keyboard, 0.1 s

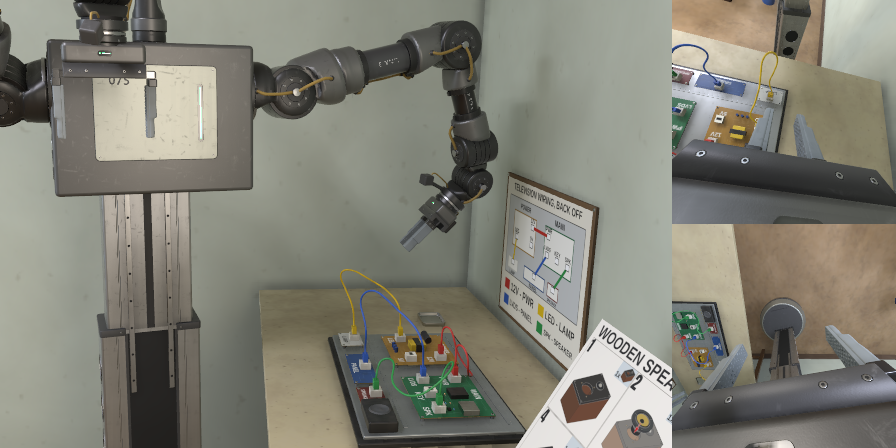R -327 96 1061, 0 100 0, -94 0 -35, 110. L 175 394 1648, -68 72 -8, -11 0 99, 30. Base. Camera 640, 0 21 98, 100 -2 0

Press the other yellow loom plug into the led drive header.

L> a3 w3
